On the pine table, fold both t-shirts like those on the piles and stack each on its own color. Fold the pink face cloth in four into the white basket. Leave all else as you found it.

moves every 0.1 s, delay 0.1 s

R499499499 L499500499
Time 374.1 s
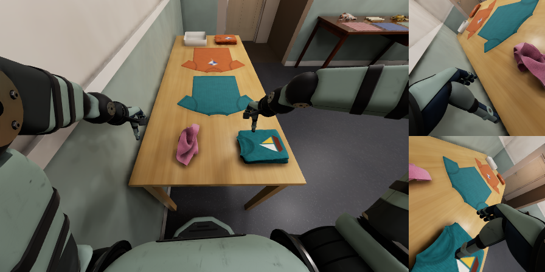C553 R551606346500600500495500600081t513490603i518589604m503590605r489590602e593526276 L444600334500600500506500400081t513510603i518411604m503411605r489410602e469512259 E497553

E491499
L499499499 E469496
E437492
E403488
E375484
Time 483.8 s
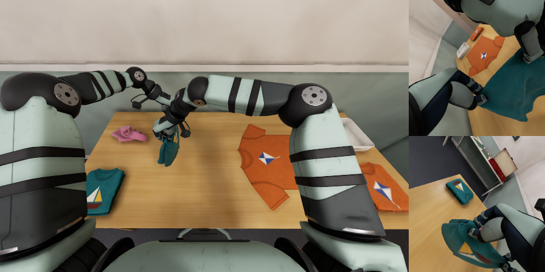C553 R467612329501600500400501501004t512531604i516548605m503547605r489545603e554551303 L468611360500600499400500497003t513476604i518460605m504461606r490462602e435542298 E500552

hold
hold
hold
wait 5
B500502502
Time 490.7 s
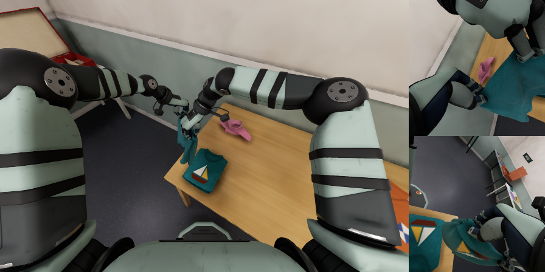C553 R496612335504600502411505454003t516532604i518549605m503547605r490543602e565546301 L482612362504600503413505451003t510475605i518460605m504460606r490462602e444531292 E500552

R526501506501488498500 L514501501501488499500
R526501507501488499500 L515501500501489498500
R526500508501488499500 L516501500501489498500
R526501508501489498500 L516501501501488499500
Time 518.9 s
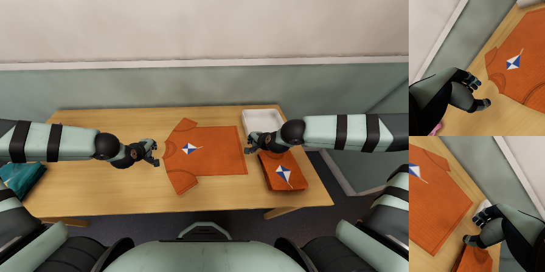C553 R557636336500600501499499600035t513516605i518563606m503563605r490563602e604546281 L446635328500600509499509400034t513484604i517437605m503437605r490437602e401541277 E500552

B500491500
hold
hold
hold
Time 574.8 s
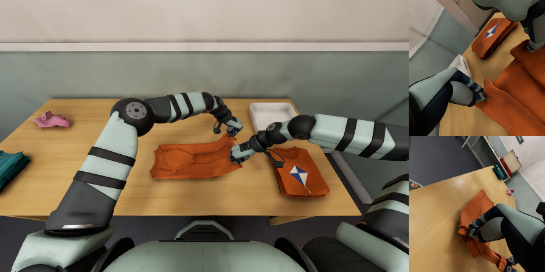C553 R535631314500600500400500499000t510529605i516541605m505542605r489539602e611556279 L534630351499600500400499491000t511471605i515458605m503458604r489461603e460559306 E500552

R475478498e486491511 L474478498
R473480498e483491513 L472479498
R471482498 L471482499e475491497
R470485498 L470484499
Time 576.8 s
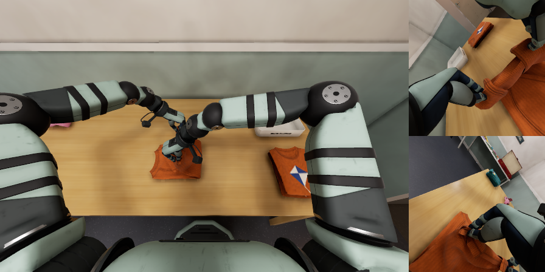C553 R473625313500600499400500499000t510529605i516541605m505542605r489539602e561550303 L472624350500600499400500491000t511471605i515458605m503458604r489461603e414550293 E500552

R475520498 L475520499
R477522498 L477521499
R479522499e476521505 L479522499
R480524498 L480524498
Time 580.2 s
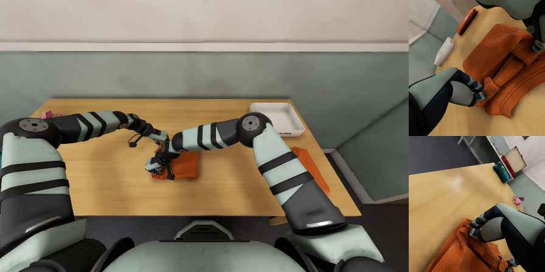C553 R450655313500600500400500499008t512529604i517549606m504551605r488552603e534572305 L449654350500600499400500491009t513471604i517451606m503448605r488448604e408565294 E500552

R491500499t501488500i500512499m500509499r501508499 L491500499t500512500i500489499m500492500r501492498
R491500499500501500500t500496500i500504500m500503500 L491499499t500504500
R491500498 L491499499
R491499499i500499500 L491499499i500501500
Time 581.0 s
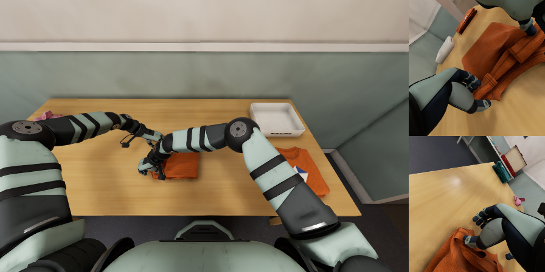C553 R443655313501600500400501500036t512515604i518563605m503564605r489564603e528573303 L442654350500600500400500491037t512485604i517437605m503436605r489436602e406565293 E500552

hold
hold
hold
R499493499e500501500 L499493498e499500499
R498486499 L497486498e497497497
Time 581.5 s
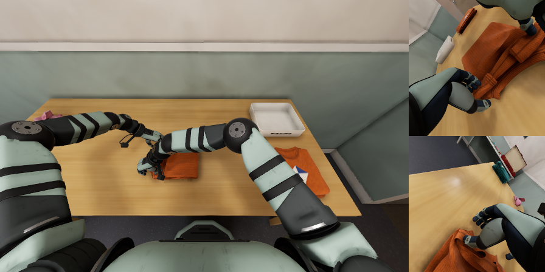C553 R442653313500600499400500500036t512515604i518563605m503564605r489564603e528573303 L441652350500600500400500491037t512485604i517437605m503436605r489436602e405565292 E500552

R499480499 L498480498500501500500
R502479499501499501500 L502478498
R514482499 L513482499500501501500
R527486500 L527486499500501500500
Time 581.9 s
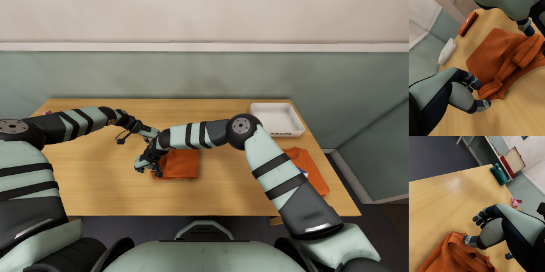C553 R445646313500600500400500499036t512515604i518563605m503564605r489564603e531568304 L444645350500600500400500492036t512485604i517437605m503436605r489436602e405561291 E500552

R540490501 L540490500500502500500
R547493500e542490509 L548493499500502500500
R548496499e543494507 L548495499500502500500
R544497499e540495504 L544498499
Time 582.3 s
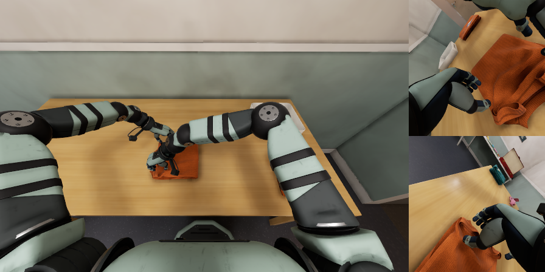C553 R462643313499600500400499499036t512515604i518563605m503564605r489564603e547563307 L462642350500600500400500495036t512485604i517437605m503436605r489436602e411559294 E500552

R541500500e536496502 L541500499500502500500
R539503500e534499501 L539502499
R538506500e533500499 L538505499500502500500
R538508500e532503498 L537508499500502500500
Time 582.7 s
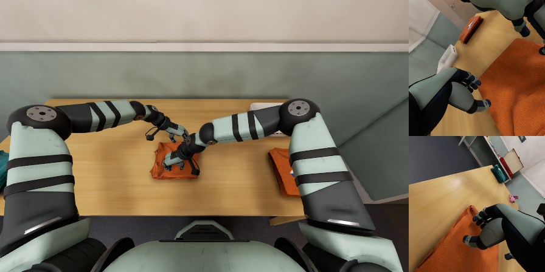C553 R479645313499600500400499499036t512515604i518563605m503564605r489564603e562562307 L478644350500600500400500497036t512485604i517437605m503436605r489436602e419560300 E500552

R536509500e530505497 L535510499500502500500
R533510499 L532509500501502499500
R525509499 L525508499
R517506499 L516506499
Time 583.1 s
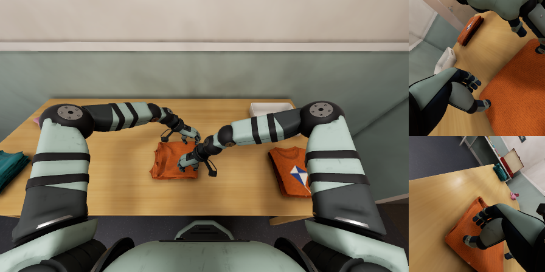C553 R490649313499600500400499499036t512515604i518563605m503564605r489564603e573563306 L489648350500600500400500500036t512485604i517437605m503436605r489436602e427563304 E500552

R508503499 L508503498500500500500
hold
L500499499
hold
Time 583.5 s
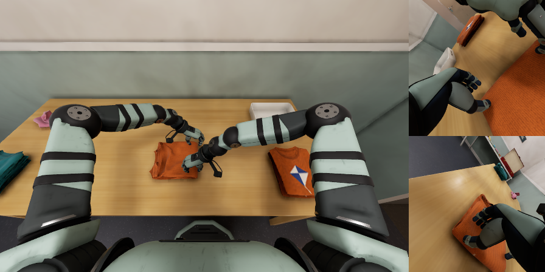C553 R492650313500600500400500499036t512515604i518563605m503564605r489564603e575564305 L491649350500600500400500500036t512485604i517437605m503436605r489436602e429564305 E500552

hold
hold
hold
L499500499
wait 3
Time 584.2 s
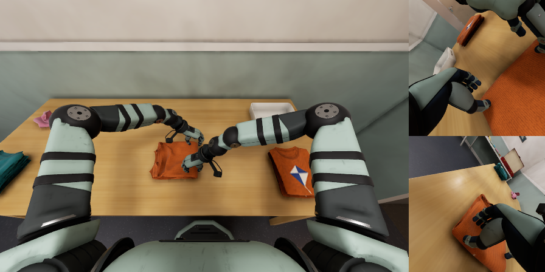C553 R492650313500600500400500499036t512515604i518563605m503564605r489564603e575564305 L490649350500600500400500500036t512485604i517437605m503436605r489436602e428564305 E500552

R500502499 L500501499
R500506499 L500505499
R500511499 L499509499
R499515499 L499514500
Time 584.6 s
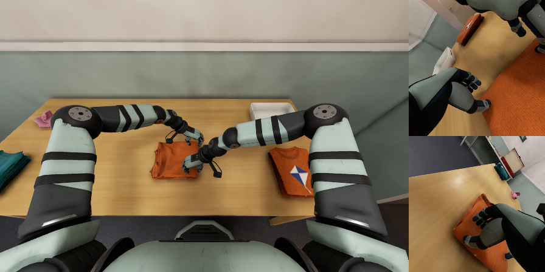C553 R492653313500600500400500499036t512515604i518563605m503564605r489564603e574565306 L490652350500600500400500500036t512485604i517437605m503436605r489436602e429566305 E500552

R499517499 L499516501
R499518498 L499517500
R499515499500501500500 L499515500
R500512498 L499512500
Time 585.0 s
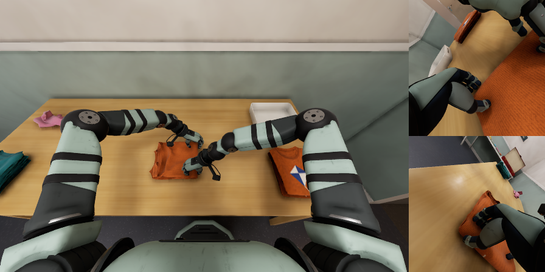C553 R491659313500600500400500500036t512515604i518563605m503564605r489564602e573570307 L490658351500600500400500500036t512485604i517437605m503436605r489436602e430570306 E500552

R501509499 L500509499
R501507499500500499500 L500506499
R502505499i500502501 L499504499t500499501
Rm500502501
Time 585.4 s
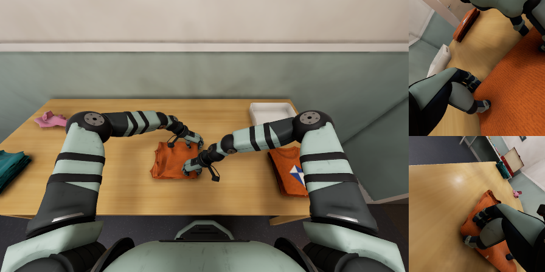C553 R490660314499600501400499500035t512515604i517562605m503562604r489564602e572571308 L490659352499600501400499500037t512486604i517437605m503436605r489436602e431571307 E500552

R502504499
Ri501503501m500503501 L499504499
R501504499m501503502 L499503499
hold
R501504499
hold
Ri500503500m500503501
Ri500504500
hold
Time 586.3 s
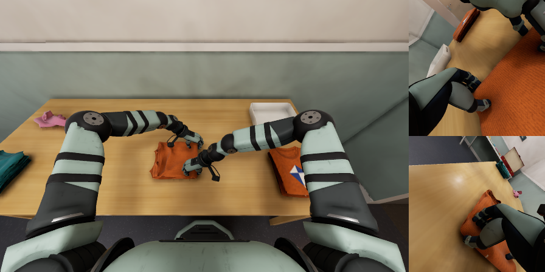C553 R491660314499600500400499500036t512515604i518563605m504563605r489564602e572571308 L490658352499600500400499500036t513485605i517437605m503436605r489436602e431571307 E500552

Ri500504501m500504501
Rt500503500i500498500m500497500r500496500 Lt500496500i500503500m500503500r500503500
R501503499t500505500i500496500m500495500r500494500 Lt500494500i500504500m500505500r500505500
Ri500495500 L499503499i500504500r500505500
Rt500504500m500495500r500494500 Li500504500m500505500r500505500
Rt500504500i500496500m500495500r500494500 Lt499494499i500504500m500505500r500505500
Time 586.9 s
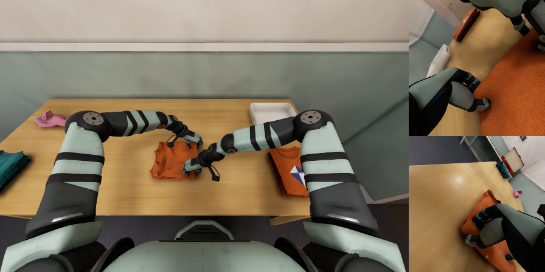C553 R491660314499600500400499500029t512518604i518560605m504560605r489559603e573571308 L490658352499600500400499500030t513483605i517440605m503440605r490441602e431570307 E500552

R503504499i500495500r500494500 Li500504500m500505500r500505500
Rt500504500i500495500m500495500r500494500 L501503499t500499499i500504500m500505500r500505500
Rt500505500i500495500m500495500r500494500 Lt500499500i500504500m500505500r500505500
Ri500494500m500495500r500494499 Li500504500m500505500r500505500
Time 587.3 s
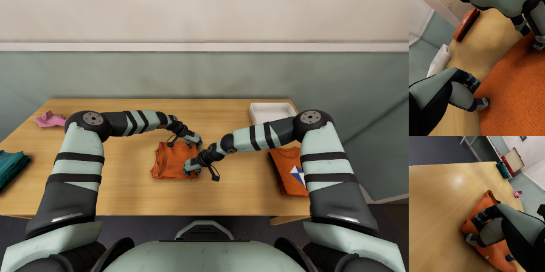C553 R491659314499600500400499500024t512520605i518557606m504556605r489552603e573571308 L490658352499600500400499500024t513482604i517445605m503446605r490446602e431571307 E500552

Rt501506500i500493500m500495500r500494499 Lt500499500i500505500m500505500r500505500
Rt501506500i500493500m500494500r500494500 Li500505500m500505500r500505500
Rt501506500i500492499m500494500r500495500 Li500505500m500505500r500505500
R503504499t500506500i500491499m500494500r500494500 Li500505500m500506500r500505500
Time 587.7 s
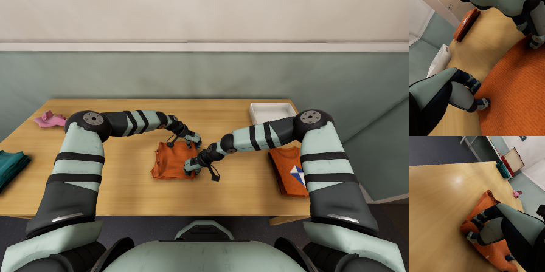C553 R490659314499600500400499500014t512525605i518552606m504551606r489545603e572570308 L490658352500600500400500500019t513483604i517450606m503452606r489453602e431571307 E500552

Rt500507499i500491499m500493499r500493499 Li500506500m500506500r500505500
Rt500508499i500497499m500493499 Li500506500m500506500r500505500
Rt501503499m500493499 Li500507499m500507499r500506500
Rt501505499i500498499m500497499r501498499 Li500508498
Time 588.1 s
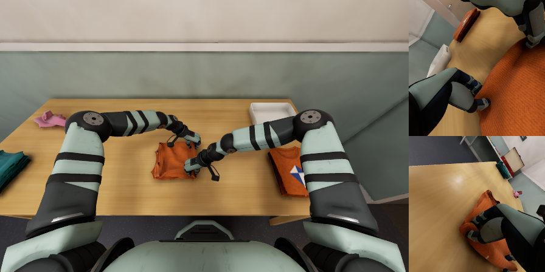C553 R490659314499600500400499500009t512526606i518548606m504547606r489541603e572570308 L490658352500600500400500500015t513484605i518454606m503457607r489458602e431571307 E500552

Rt502513496i499491498m500497498 Lt500491499i500506498m501504498
R503504498t502522493i499486496m500495497 Lt501481497i499509497m501505497
Rt503527489i499483493m500493496 Lt502473493i498513494m501508496
Lt502472492i498513494m501509496
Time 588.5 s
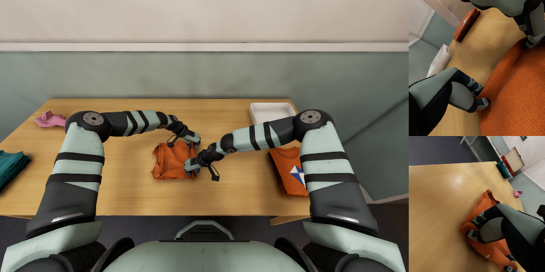C553 R490659314499600500400499500005t512528605i518546606m503546605r489541603e572570308 L490658352500600500400500500008t513480605i518460605m503460606r489462602e431571307 E500552

Rr501495498 Li498513494
Ri495487494 Lt502474491i497514493
Rm501494497
Rt503526489 Lt502474491
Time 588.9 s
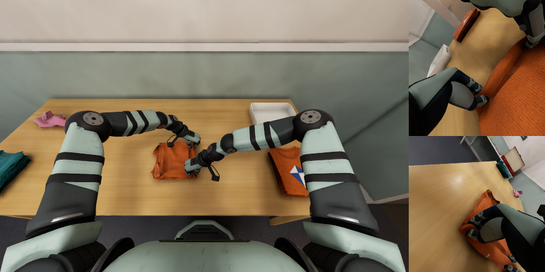C553 R491659314499600500400499500004t512528605i519544606m503545604r489541603e572570308 L490658352500600500400500500004t513478605i518461604m503461606r489462602e431571307 E500552

R502504499i499486494
hold
Lt502474491
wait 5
R502503499
hold
hold
hold
hold
R501500499 L499499499
R501496499 L499495499
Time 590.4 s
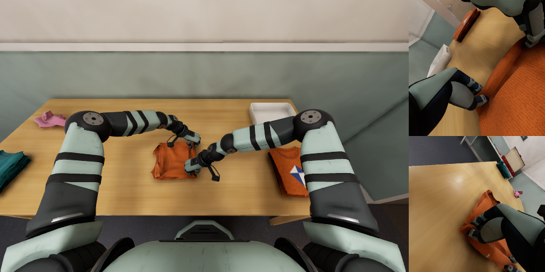C553 R491659314499600500400499500004t511528605i516545606m504544604r489541603e572570308 L490658352500600500400500500004t513477605i518461605m503461606r489462602e430570307 E500552

R499489499 L499488499
R498482499 L499481499t502474491
R496476498500500499500 L498476498
R496475498 L497475498
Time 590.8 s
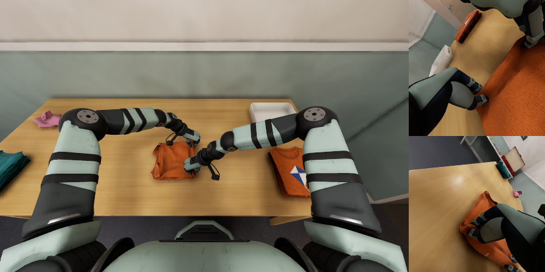C553 R490654313500600500400500500003t512529605i516545606m504544604r489540602e572565306 L489653351500600500400500500003t513476605i518460605m503461606r489462602e429566305 E500552

R494474498 L496474498
R494475498 L495475499
R492475499 L494475499
R492476499 L493475499
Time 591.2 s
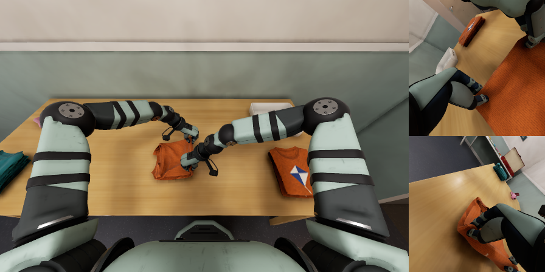C553 R488644313501600500400501500003t512529605i516545606m504544604r489540602e571558305 L487642351500600500400500500003t513476605i518460605m502461606r489462602e426559302 E500552

R491476499 L492476499
R491477499e496491498 L491477498
R491476499 L491476499
R491476499 L491476499
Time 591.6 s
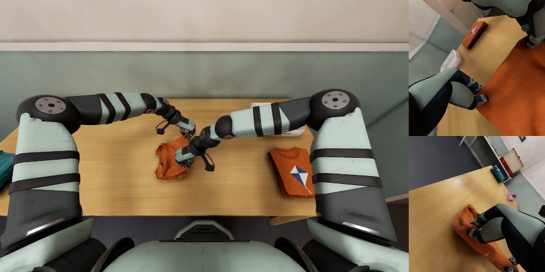C553 R484634313501600500400501500003t512529605i516545606m504544604r489539602e569553303 L484633351500600500400500499003t513476605i518460605m502461606r489462602e423553299 E500552

R491476498 L491476499
R490477498 L490477499
R489477499 L490477499
R489477499 L490477499
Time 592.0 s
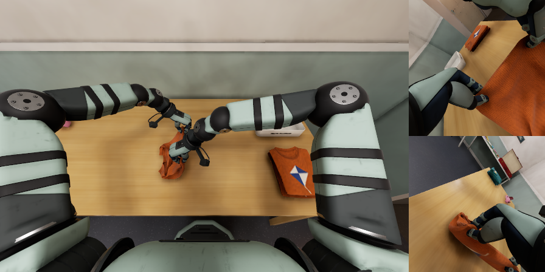C553 R480624313501600500400501500003t512529605i516545606m504544604r489539602e566547302 L480623351500600500400500500003t513476605i518460605m502461606r489462602e421548296 E500552

R489477499 L490477499e496494495
R489477498 L489477499
R489479498 L489478499
R490481498 L490480499
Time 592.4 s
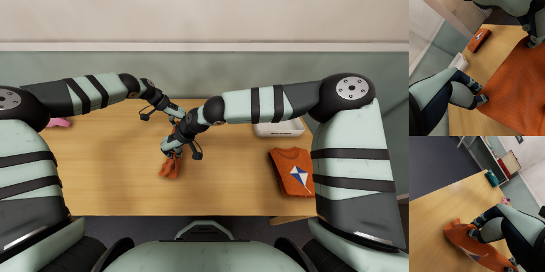C553 R474614313501600500400501500003t512529605i516545606m504544604r489539602e563542299 L475613351500600500400500500003t513476605i518460605m502461606r489462602e418544293 E500552

R493485499 L493485499
R496490499 L496490499
R498495499 L498495499
hold
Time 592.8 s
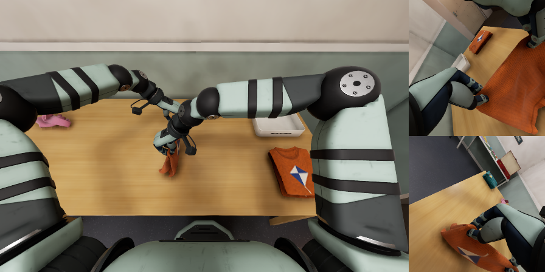C553 R472610313501600500400501500003t512529605i516545606m504544604r489539602e561540298 L472609351500600500400500500003t513476605i518460605m502461606r489462602e418542291 E500552

hold
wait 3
L502499499
hold
hold
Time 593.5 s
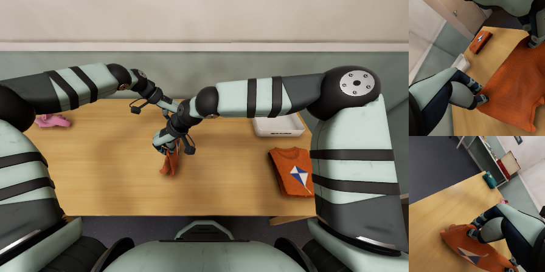C553 R471610313501600500400501500003t512529605i516545606m504544604r489539602e561540298 L472608351500600500400500500003t513476605i518460605m502461606r489462602e418542291 E500552

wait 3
L501499498
R501495499e500500502 L501495498e502498502
R501488499e500493502 L501488499e503490503
R501480499e500483501 L501480499e503483503
R501474498e500477500 L502474498e503478502
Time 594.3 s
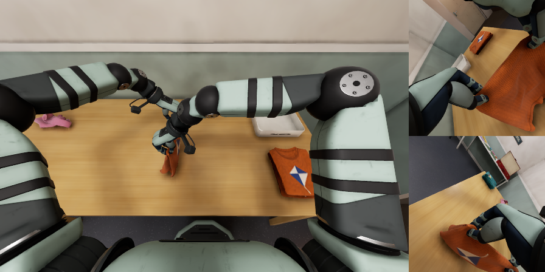C553 R471609313501600500400501500003t512529605i516545606m504544604r489539602e561539298 L472608351500600500400500500003t513476605i518460605m502461606r489462602e418541291 E500552

R501471498e500476499 L501471498e503477501
R501476498e500479500 L501476499e503479502
R501478499e500480501 L501478499e503480503
R501479499e499480501 L501479499e502480503
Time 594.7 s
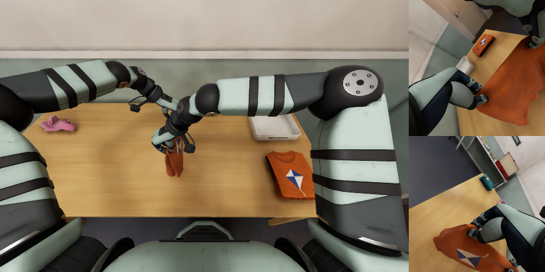C553 R471608313501600500400501500003t512529605i516545606m504544604r489539602e561539298 L472607351500600500400500500003t513476605i518460605m502461606r489462602e418540291 E500552

R501478499e499479501 L501477499e502480502
R501478498e499480501 L501478498e502480502
R501478498e500480501 L501479498e502480503
R501483499e499482502 L501483499e502482504
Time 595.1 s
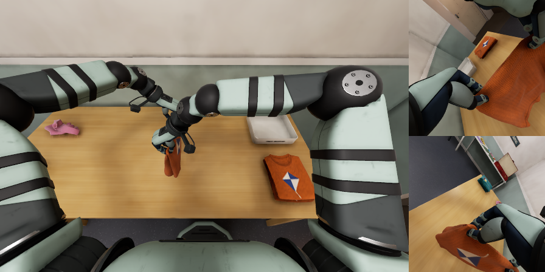C553 R471608313501600500400501500003t512529605i516545606m504544604r489539602e561539298 L472607350500600500400500500003t513476605i518460605m502461606r489462602e418540290 E500552

R502490499e499489502 L501490499e502489504
hold
R501500499
hold
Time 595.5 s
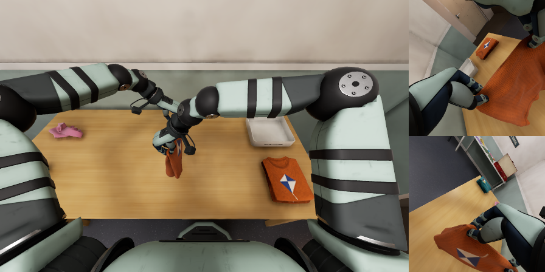C553 R471610313501600500400501500003t512529605i516545606m504544604r489539602e561541299 L472609351500600500400500500003t513476605i518460605m502461606r489462602e418542291 E500552

hold
hold
hold
hold
